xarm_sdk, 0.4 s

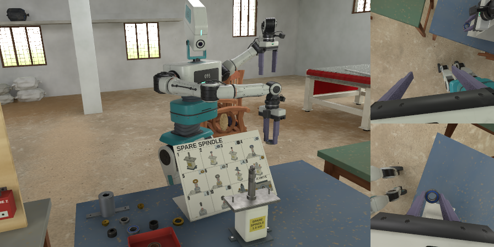R 534 25 182, 1 0 -100, 97 -22 1, 46. L 342 300 477, 0 0 -100, 0 -100 0, 128. Base. Camera 1216 -1207 689, -69 66 -29, 70 71 -4
right.set_servo_cartesian([534.0, 25.3, 181.7, 179.7, -0.1, 77.2])
right.set_gripper_position(303)
left.set_servo_cartesian([341.6, 300.5, 477.4, 180.0, 0.0, 0.0])
left.set_gripper_position(850)
base.move(0.0, 0.0, 0.0)

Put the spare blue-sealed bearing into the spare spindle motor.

right.set_servo_cartesian([533.7, 26.0, 278.1, 180.0, 0.1, 77.1])
right.set_gripper_position(237)
left.set_servo_cartesian([341.5, 300.4, 477.5, 180.0, 0.0, 0.0])
